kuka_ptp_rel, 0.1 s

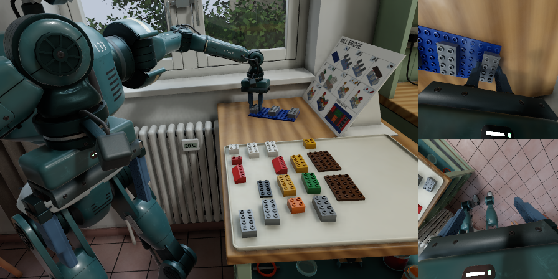R joints 78 44 -57 119 -86 116 -106, 376 -179 1075, 0 0 -100, 0 -100 0, 110. L joints 92 109 -111 79 -87 70 -118, 198 693 875, 0 1 -100, -100 -6 0, 30. Torso joints 417. Base. Camera 636 -314 1315, -50 73 -47, 84 53 -9

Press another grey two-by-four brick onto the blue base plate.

L: PTP_REL {A1 0.00, A2 0.02, A3 0.09, A4 0.00, A5 -0.01, A6 0.10, A7 -0.01}
L: GRIP(45.3)
